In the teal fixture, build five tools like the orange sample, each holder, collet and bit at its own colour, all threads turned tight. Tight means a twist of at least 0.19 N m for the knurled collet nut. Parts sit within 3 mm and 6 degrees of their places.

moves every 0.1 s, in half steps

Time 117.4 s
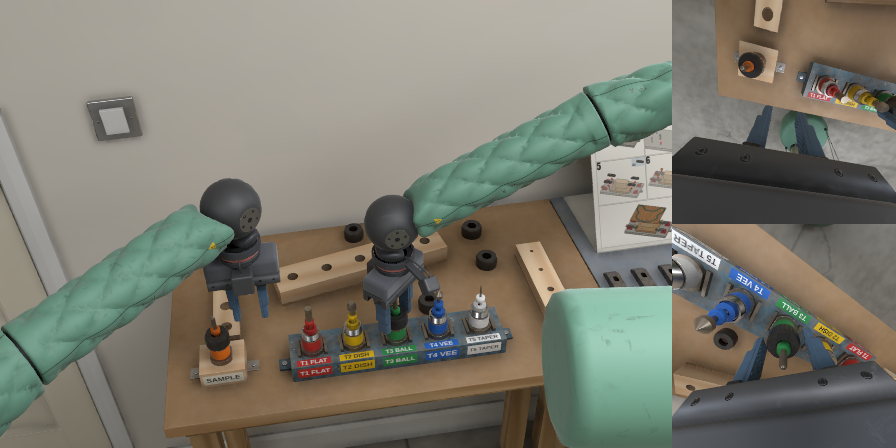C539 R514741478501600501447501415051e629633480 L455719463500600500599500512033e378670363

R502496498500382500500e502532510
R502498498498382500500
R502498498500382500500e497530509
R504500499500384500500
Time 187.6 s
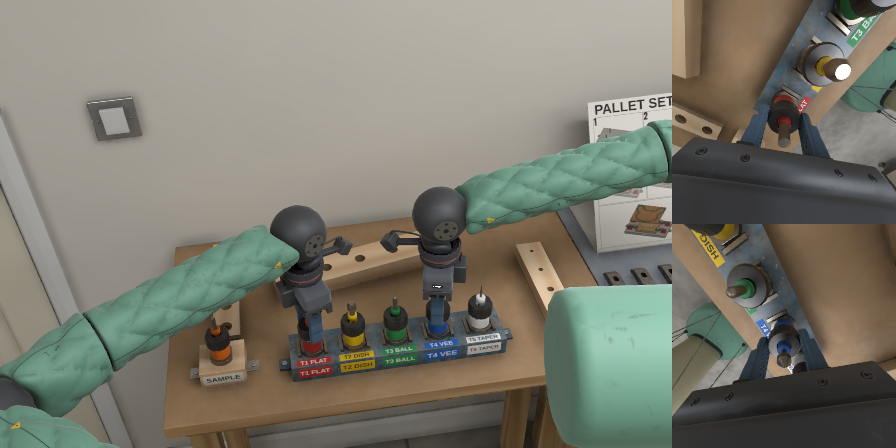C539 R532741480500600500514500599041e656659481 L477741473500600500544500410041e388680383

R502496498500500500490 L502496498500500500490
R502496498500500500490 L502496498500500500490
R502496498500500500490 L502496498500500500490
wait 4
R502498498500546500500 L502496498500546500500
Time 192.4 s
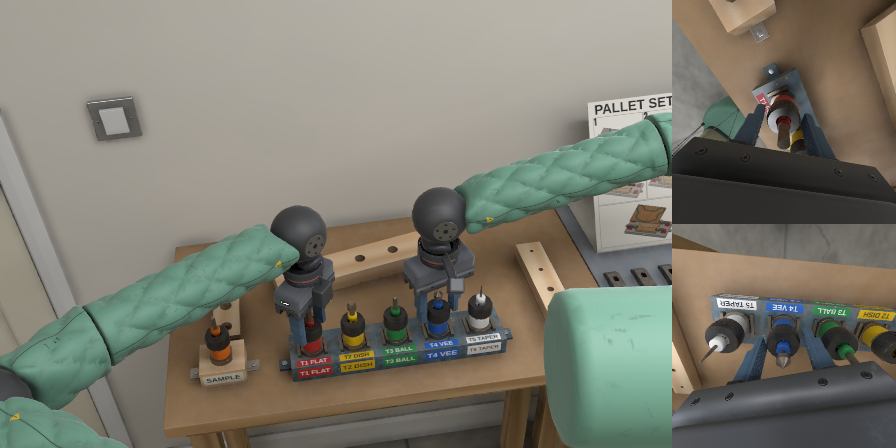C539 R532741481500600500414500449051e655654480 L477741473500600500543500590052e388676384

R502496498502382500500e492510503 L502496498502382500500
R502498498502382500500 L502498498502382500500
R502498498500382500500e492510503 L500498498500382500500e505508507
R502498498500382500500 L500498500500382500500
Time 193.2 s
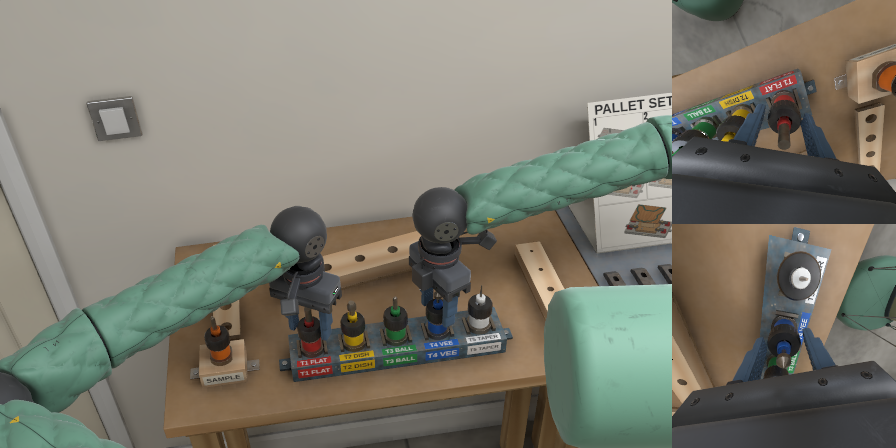C539 R532741480500600500559500420051e655656481 L477741473500600501406500533052e388678383

R502498498500382500500 L502498498500382500500
R502496500500382500500 L502498498500382500500e508506511
R502498498500380500500 L502498498500380500500
R502496498502382500500e494510503 L502494500500382500500
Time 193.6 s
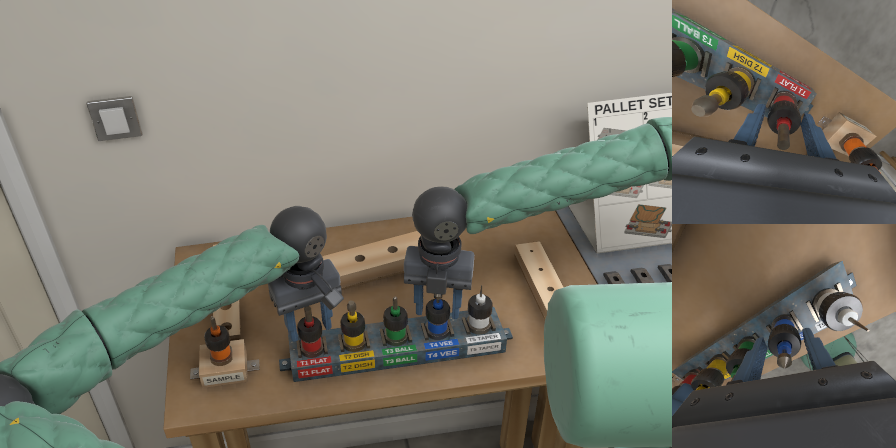C539 R532741481500600500599500490051e656657481 L477741473500600500412500452052e388679383

R502498498502382500500 L502498498500382500500
R502496500500380500500e492508503 L500496498500380500500e504508510
R502496500500382498500 L500496498500382500500
R502498498502386500500 L502498498500386500500
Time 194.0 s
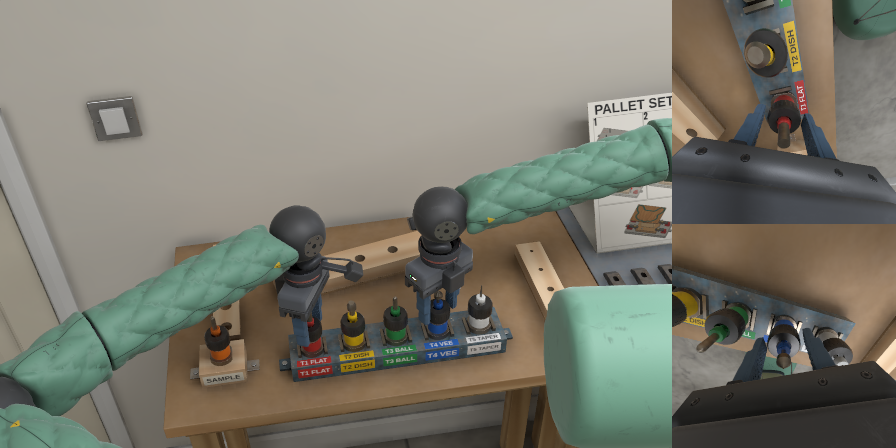C539 R532741481500600500574500567051e656658481 L477741473500600500476500403052e388680383

R502498498500396500500e494510503 L502498498500396500500
R502498498500434500500 L502498498500434502500
hold
L502498500500496500500
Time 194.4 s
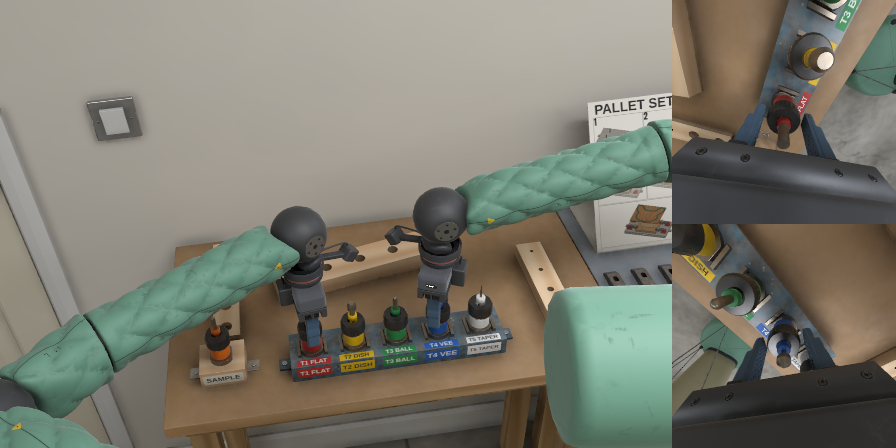C539 R532741480500600500533500594051e656658481 L477741473499600500526500403052e388681383

R500496498500500500460 L502496500500500500460
R500496498500500500460 L502496498500500500460
R502498498500500500460 L502496498500500500460
R502498498500500500490 L502496498500500500490
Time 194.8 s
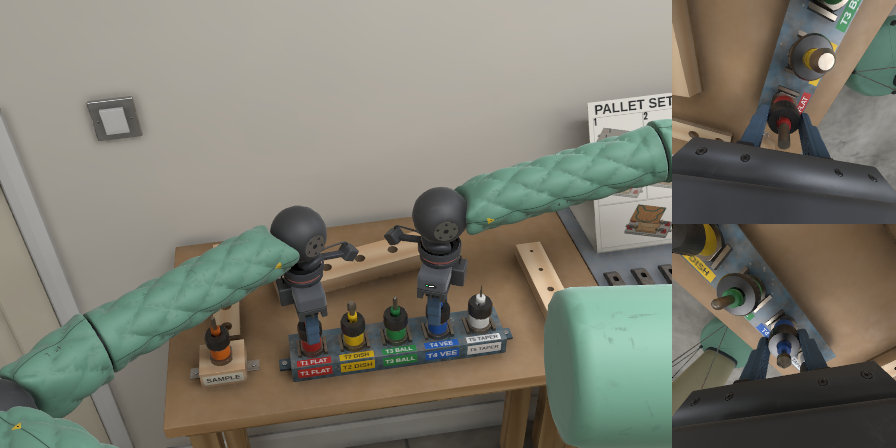C539 R532741480500600500533500594040e656658481 L477741473500600500526500403042e388681383

R502498498500500500490 L502496498500502500490
R502498498500500500490 L502496498500502500490
hold
hold
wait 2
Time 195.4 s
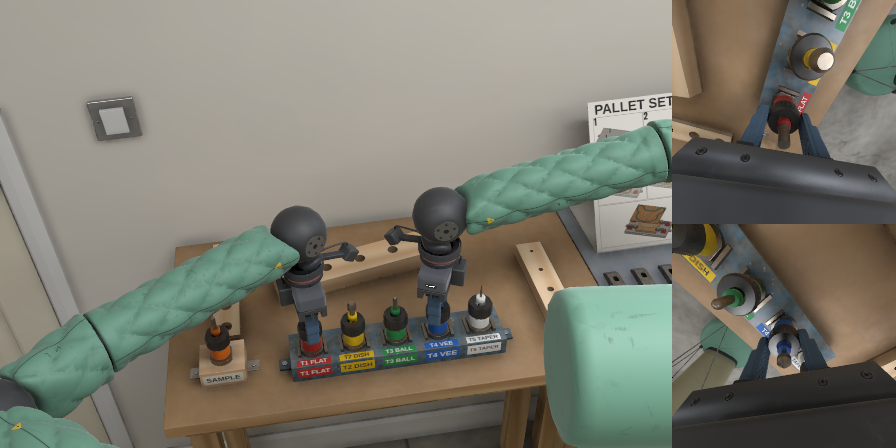C539 R532741480500600500533500594040e656658481 L477741473499600500525500403042e388681383

R502498498500548500500 L502496498500546500500e506496509
R502498498500594500500 L502498498500592500500
R502498498500616500500e492504503 L502498498500616500500
R502498498500616500500 L502498498500616500500
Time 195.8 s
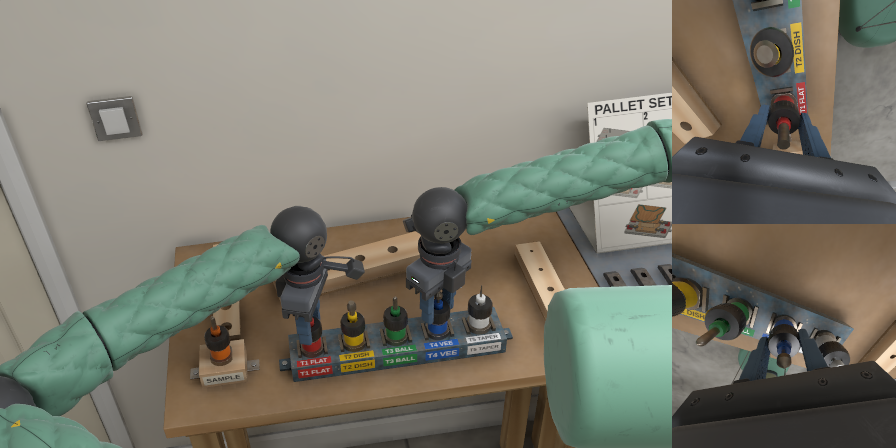C539 R532741480500600500582500557040e656658481 L477741473500600500464500407042e388680383

R502498498500618500500e492502503 L502498498500618500500
R502498498500618500500 L502498500500618500500
R502498498500620500500e488498502 L502498500500620500500
R500498498500618502500 L502498500500618500500e506498509
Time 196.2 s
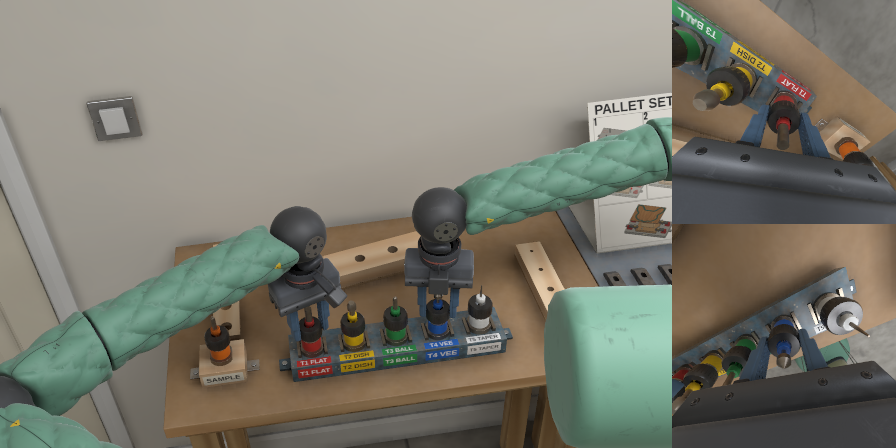C539 R532741480500600500597500477040e655657481 L477741473500600500407500464042e388679383

R500498498500616502500 L502498500500616500500
R500498498500616502500 L502498500500616500500
R500498498500620502500e494506503 L502498500500620500500
R500498498500618502500 L502498500500618500500
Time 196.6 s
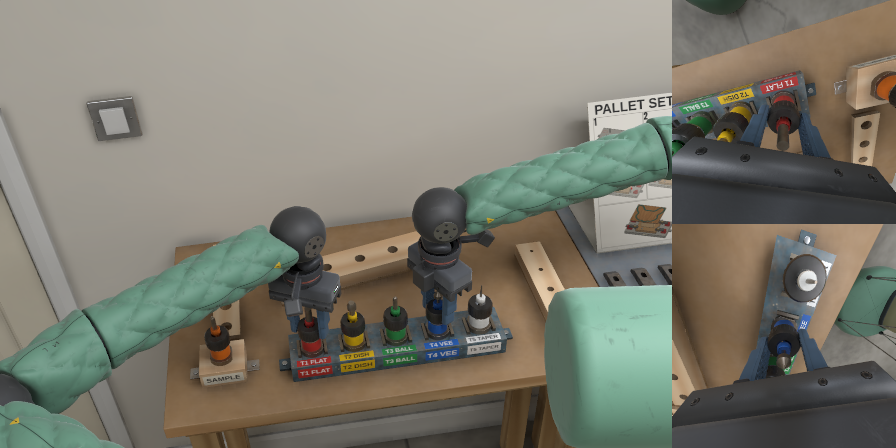C539 R532741480500600500549500413040e655656481 L477741473500600500410500544042e388678383

R500498498500618502500e490498502 L502498500500618500500
R500498498500620502500 L502498500500620500500e506498509
R500498498500618502500 L502498500500618500500
R500498500500618502500 L502498500500618500500
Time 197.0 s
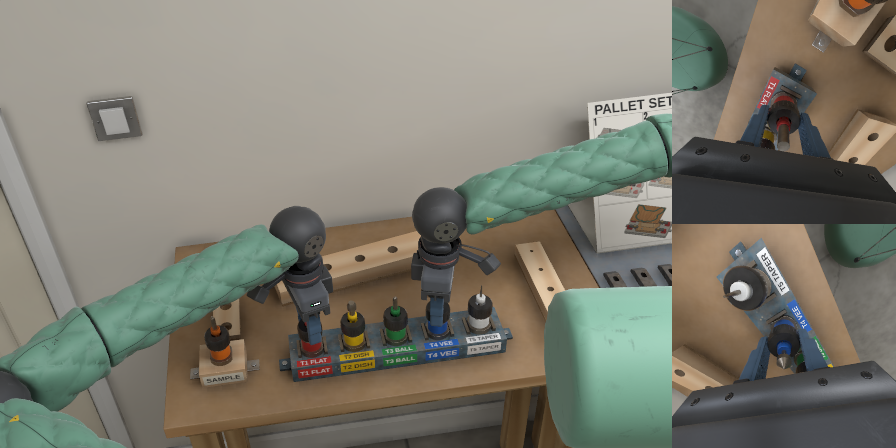C539 R533741480500600500468500405040e655655480 L476741473500600500473500596042e388677383

R500498500500620502500e492506503 L502498500500620500500e504502512
R500498500502616502500 L504498497500618500500
R500498500502618500500e492498503 L502498498500618500500
R500498500500618500500 L502498498500618500500
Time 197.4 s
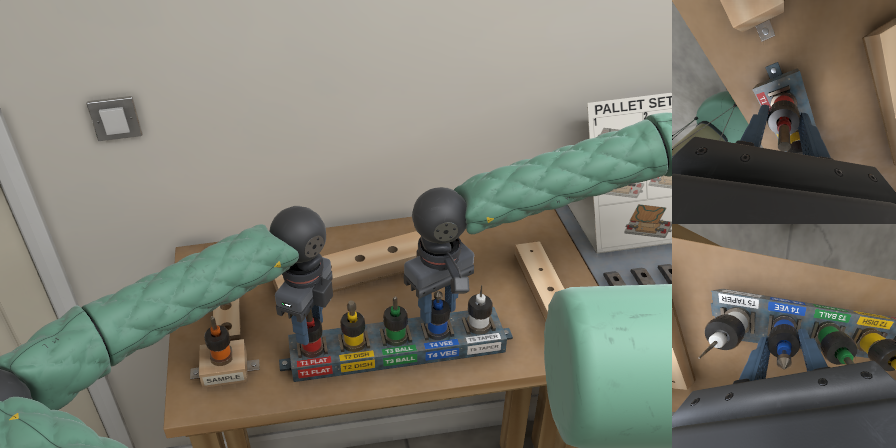C539 R532741480500600500409500459040e655654480 L476741473500600500553500585042e388676384

R500498500502616500500e492498503 L502498498500616500500
R500498500502620502500 L504498497500620500500
R500498500502618500500e488496502 L502498498500616500500e506498509
R502498500500620500500 L502498498500620500500
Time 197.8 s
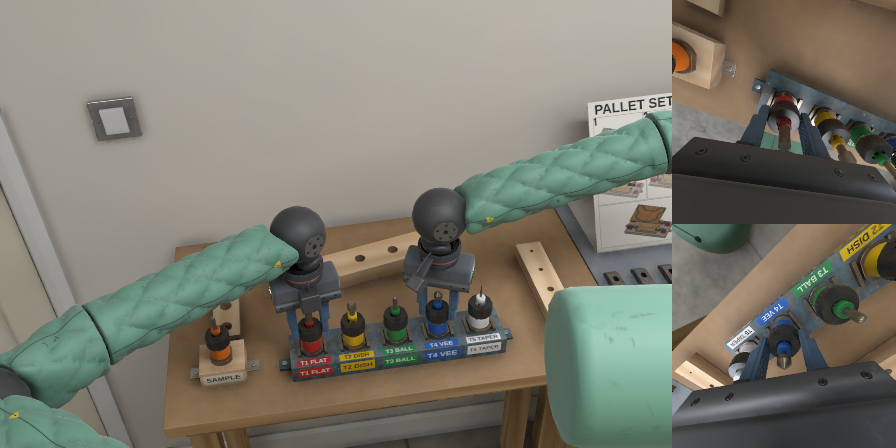C539 R532741480500600500409500541040e654653480 L477741473500600500598500518042e388676384

R502498500500618500500 L502498498500620500500
R502498500500612502500e490500502 L502498498500614500500e504502512
R502498500502588500500 L502498498500588500500
R502498500502564500511 L502496498500562500510
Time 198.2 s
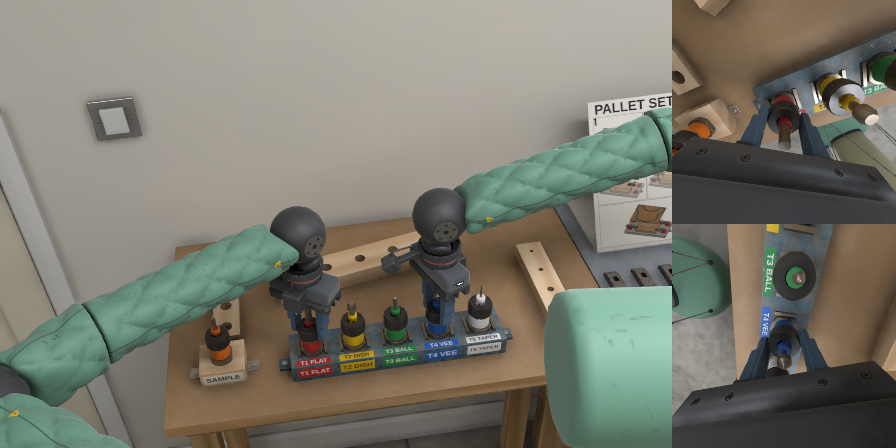C539 R532741480500600500457500590040e654651480 L477741473500600500586500449042e388675384

R502498500500534500500 L502496498500532500500
hold
hold
hold
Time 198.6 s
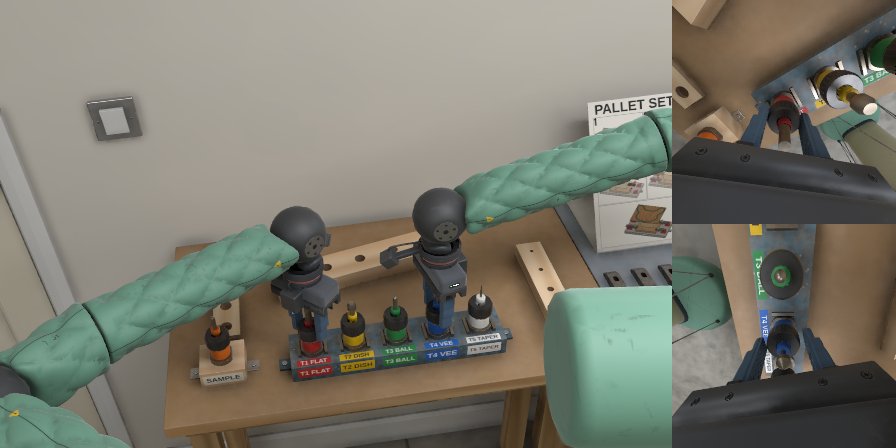C539 R532741481500600500466500594051e654651480 L477741473500600500581500441047e388675384

hold
R502496498500492500500 L502498498502492500500
R500498498500454500500 L502498500502454500500
R500498498500412500500e493512505 L502498500500412500500e504506510
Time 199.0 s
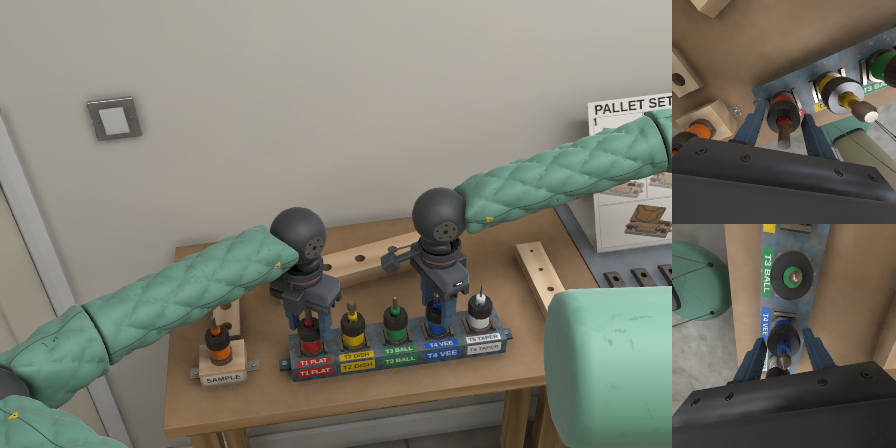C539 R532741480500600500447500585051e654652480 L477741473500600500591500459052e388675383

R502498498500386500500 L502498500500388500500
R502498498500382500500e492510503 L502496498500382500500
R502500498500384500500 L502498498500384500500e506506509
R502496498502384500500 L500496498500384500500
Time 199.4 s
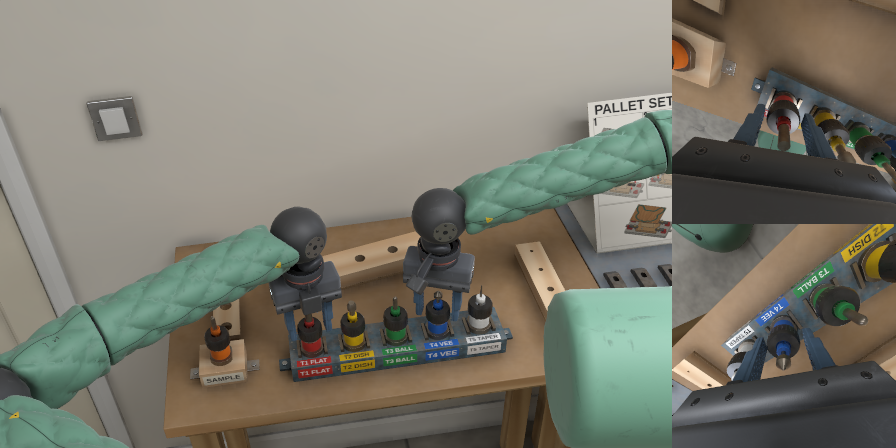C539 R532741480500600500402500519051e654652480 L477741473500600500592500540052e388676384

R502496500502380500500 L500496498500380500500
R502498498500382500500e497516505 L502498498500380500500
R502498498500382500500 L502498500500382500500
R502496498500382500500e492508503 L502496500502384500500
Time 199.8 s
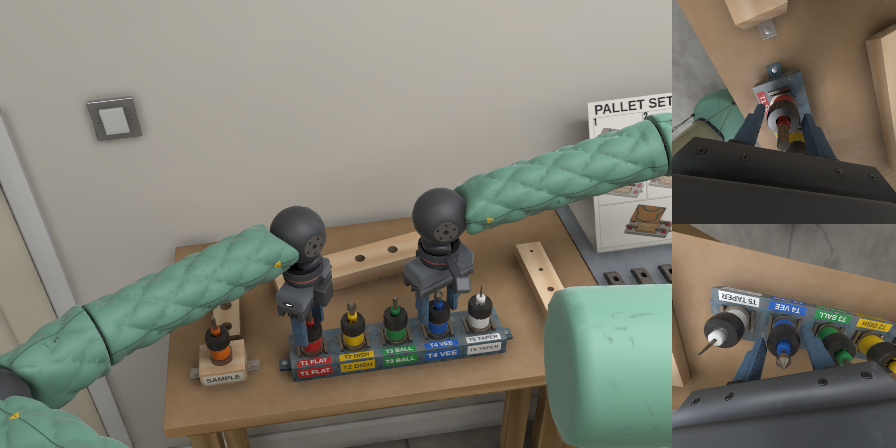C539 R532741480500600500421500439051e655654480 L477741474500600500531500595052e388676384

R502498498500382500500 L502498498502382500500
R500496500500384500500 L502496498500384500500e503508506
R502498500500382500500 L502498498500382500500
R502498498500380500500e492512503 L502496498500380500500
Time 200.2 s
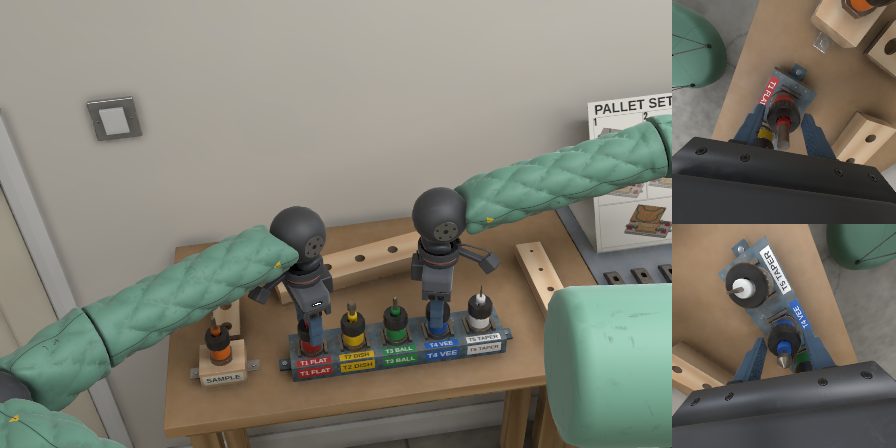C539 R532741481500600500492500400051e655655481 L477741473500600500450500587052e388677383

R502498498500384500500 L502498498500384500500e508508511
R500496498500384500500 L502496498500384500500
R500496498500382500500 L502496498500382500500
R502500498500380500500e494516503 L502500498500380500500e503512508
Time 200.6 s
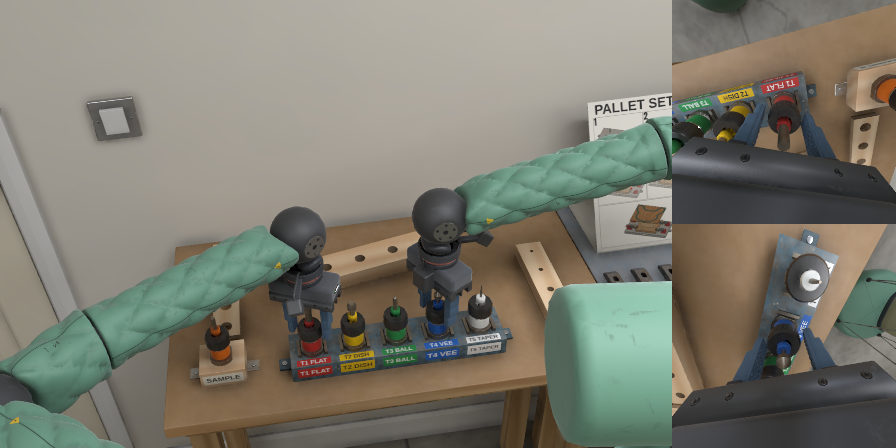C539 R532741480500600500569500427051e655656481 L477741473500600500402500522052e388678383

R502496500500380500500 L502498500500380500500
R502496498500384500500 L502496500500384502500
R502496498500382500500e492510503 L502496498500382502500e506508509
R502498498500382500500 L502496498502382500500
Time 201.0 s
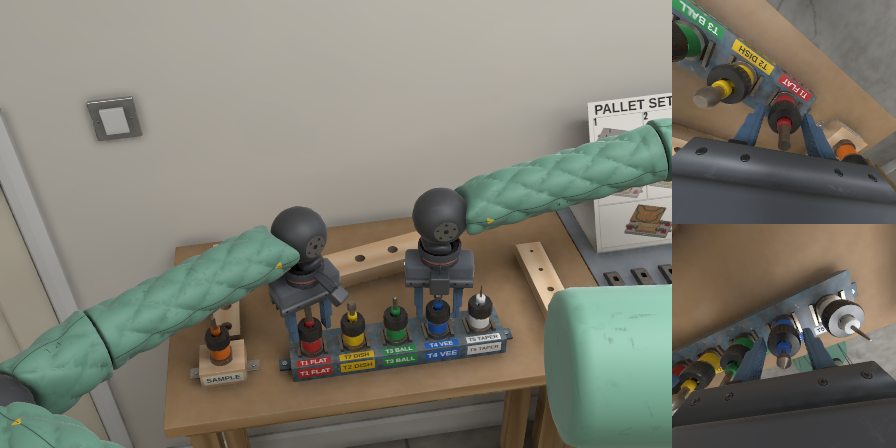C539 R532741481500600500600500502051e656658481 L477741473499600500418499442052e388679384

R502498498502384500500e492508503 L502496498502384500500
R502498498502382500500 L502498498500382500500
R500496500500380500500 L502498500500380500500e506506509
R502498500500386498500e492510503 L500498498500382500500
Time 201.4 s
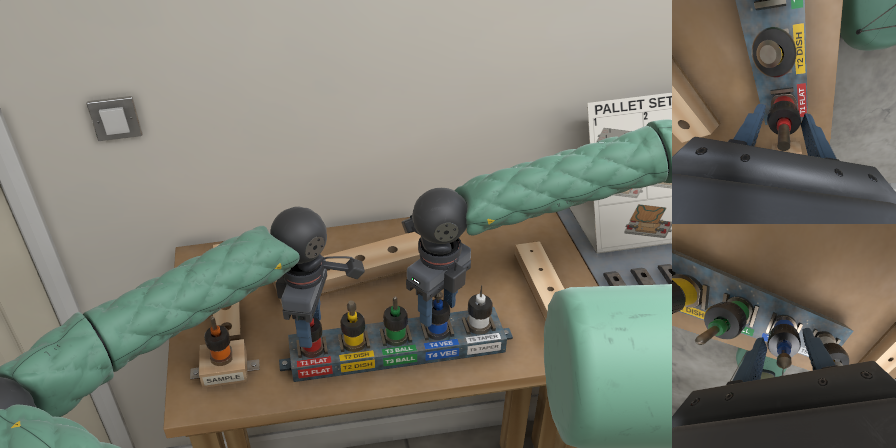C539 R532741481500600500565500576051e656659481 L477742473500600500489500401052e388680383

R502498498500398500500 L500496498500388500500
R502496498500418500500 L502496498500404500500
R502498498500450500500 L502498498500436500500
R500498498500482500500
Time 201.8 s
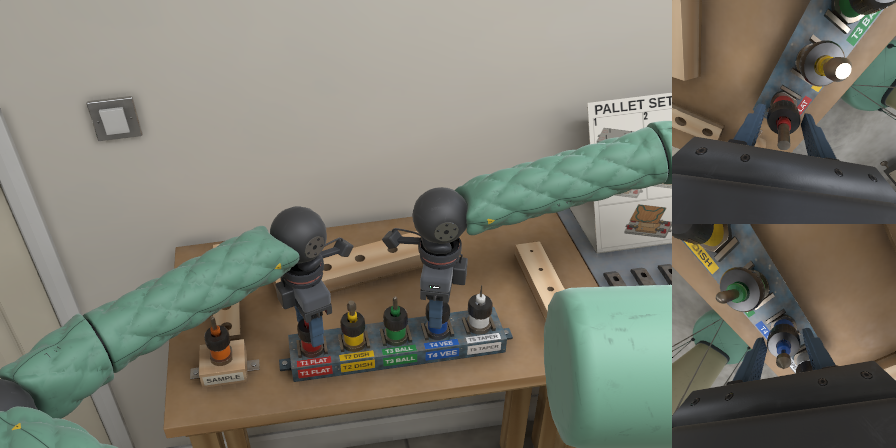C539 R532741481500600500523500597051e656659481 L477741473500600500544500410052e388681383

hold
R502498498500500500460 L502496498500500500460
R502498498500500500460 L502496498500500500460
R502498498500500500460 L502496500500500500460
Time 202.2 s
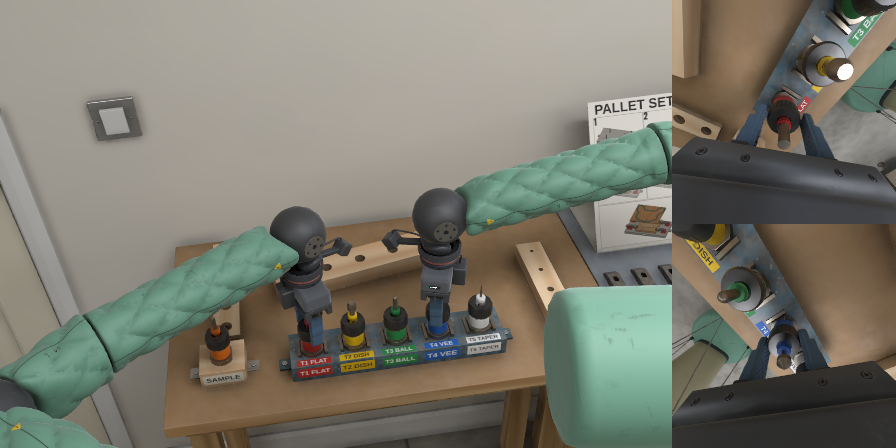C539 R532741480500600500522500598041e656660481 L477741473500600500544500410042e388681383

R502496498500500500460 L502498500500500500460
L502498498500500500490
L502498498502500500490
L502498498500500500490
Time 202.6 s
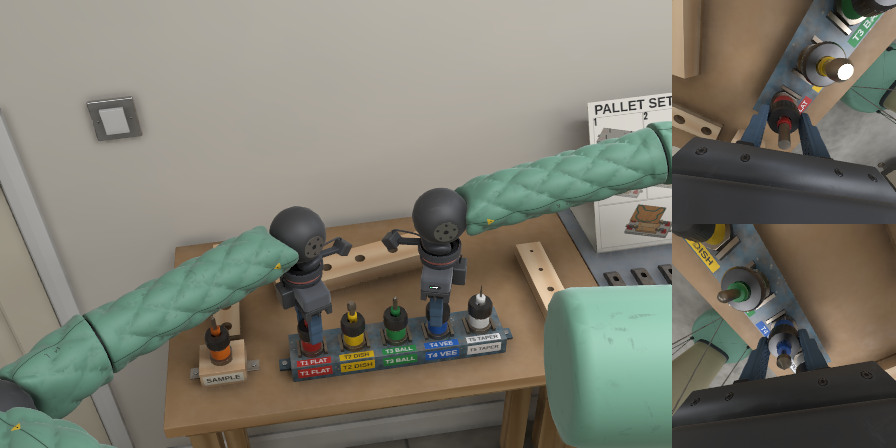C539 R532741480500600500522500598041e656660481 L477741473500600500544500410042e388681383

hold
hold
hold
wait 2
R502496500500544500500e488496502 L502498498500544500500
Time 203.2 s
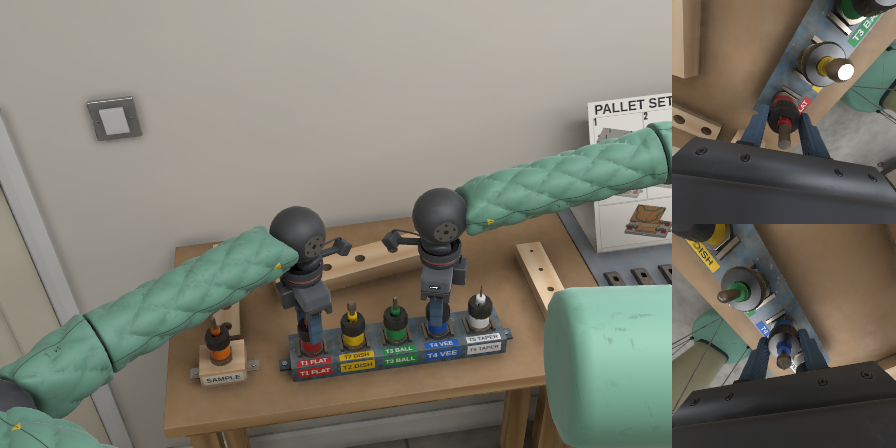C539 R532741480500600500524500597041e656660481 L477741473500600500542500409042e388681383

R502496500500588500500 L502498498500588500500
R502496498500610500500 L502498498500610500500e506496509
R502496498502612500500 L502498498500612500500
R502496498500610500500 L502498498500610500500
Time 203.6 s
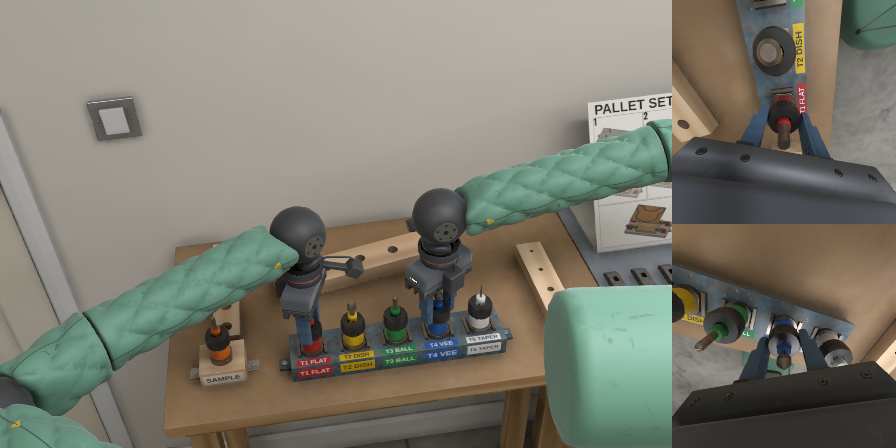C539 R532741480500600500585500553041e656658481 L477741473500600500467500405042e388680383

R502498498500612500500e494504503 L502498498500612500500
R502498498500610500500 L502498498500610500500
R500496498500612500500e492500503 L502498498500612500500
R500496498500610500500 L502498498500610500500
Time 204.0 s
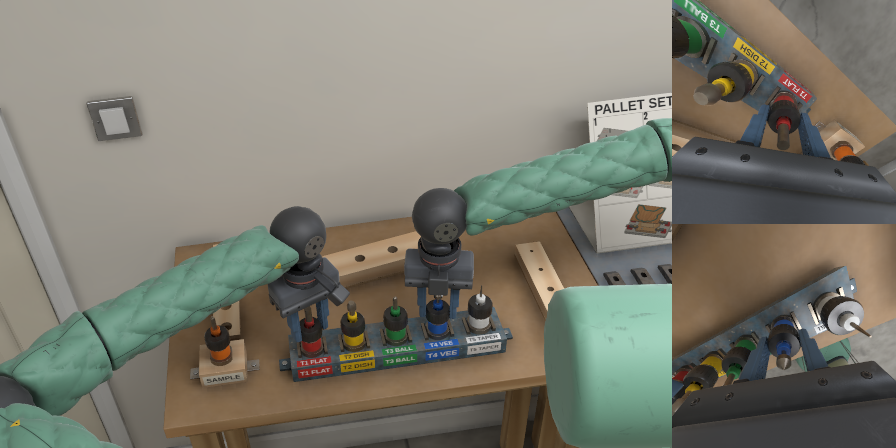C539 R532741480500600500597500477041e655658481 L477741473500600500410500456042e388679383

R500496498500610500500e490498502 L502498500500610500500e507498507
R502498498500612502500 L502498500500610500500
R502498498500612502500 L502498500500612500500
R500498498500612502500e492502503 L502498500500612500500e504500512
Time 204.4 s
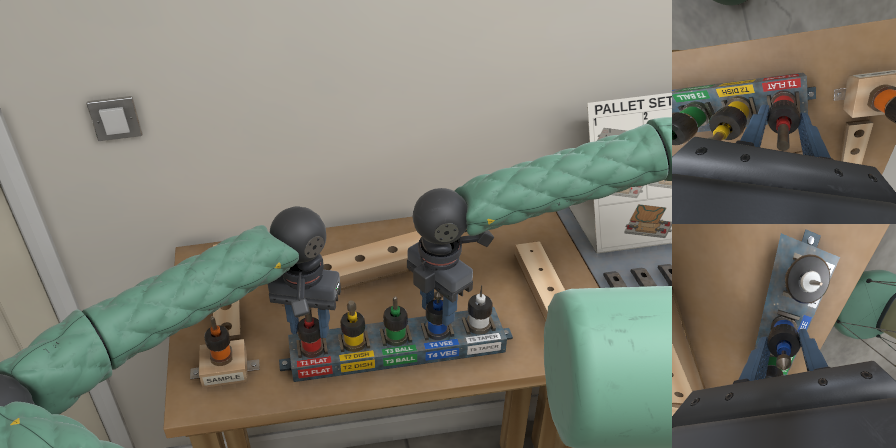C539 R532741480500600500552500415041e656657481 L477741473500600500406500533042e388679383

R500498498500612500500 L502498498500612500500
R500496498500610500500 L502498498500610500500
R500498498500610500500e494504503 L502498498500610500500
R500498500500610502500 L502498498500612500500e506496509
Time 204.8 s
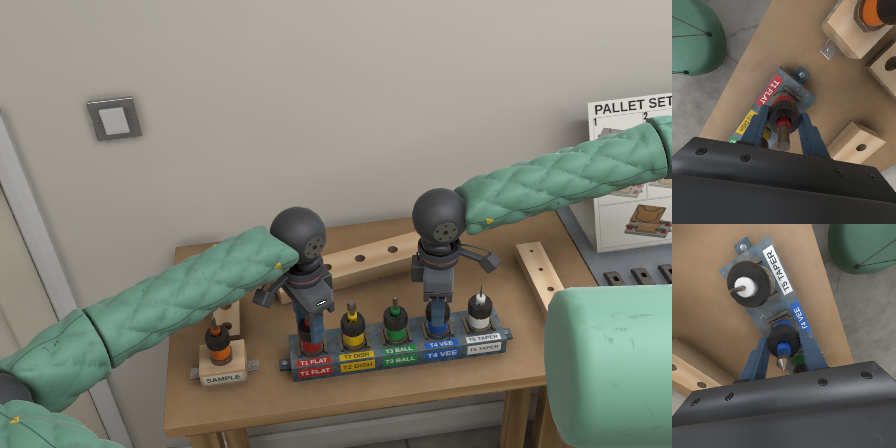C539 R532741480500600500476500403041e655656481 L477741473500600500457500590042e388678383

R500498500500612502500e490496502 L502498498500612500500
R502498500500610500500 L502498500500610500500
R500498500500612500500 L502498500500612500500
R500498498500612500500 L502498498500612500500
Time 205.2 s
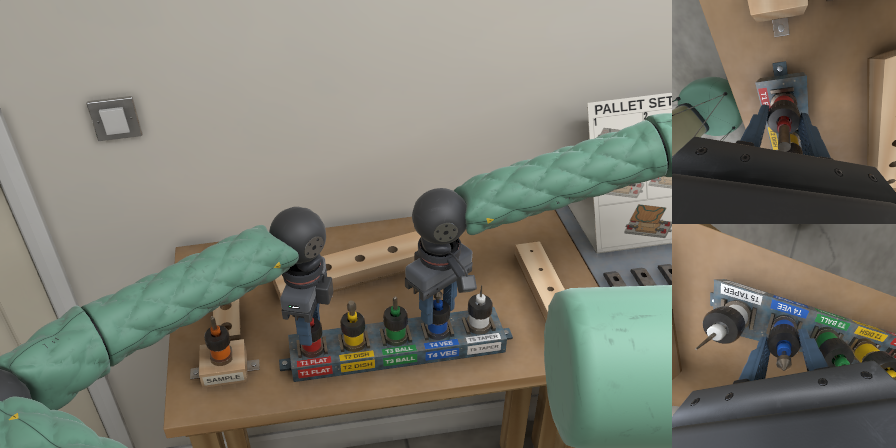C539 R532741480500600500415500448041e655654480 L477741473500600500533500594042e388676384

R500498498500612500500e492502503 L502498498500612502500
R500498498500612502500 L502498498500612502500
R502498498500606502500 L502498498500606500500
R502498500500594500500e490498502 L502498498500594500500
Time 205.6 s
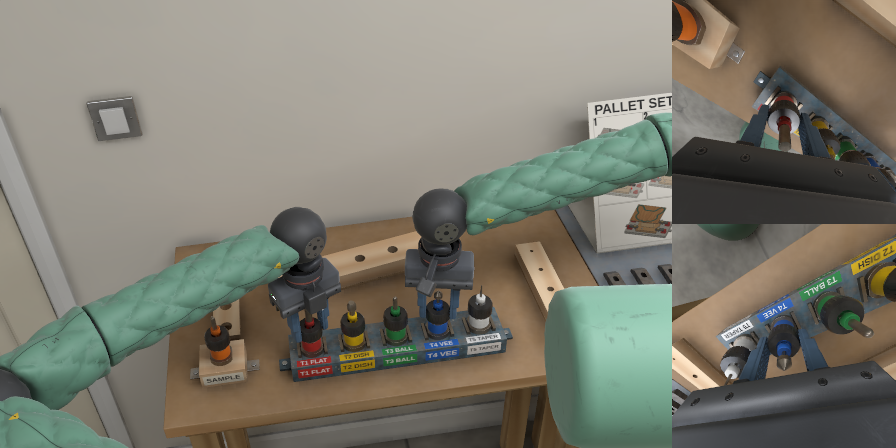C539 R532742480500600500402500522041e655654480 L477742473500600500589500545042e388676383

R500498500500578500500 L502498498500578500500e506498509
R500496498500560500500 L502498498500560500500
R502498500502548502500 L502498498500546500500
R502496500500536502500 L502498500500534502500
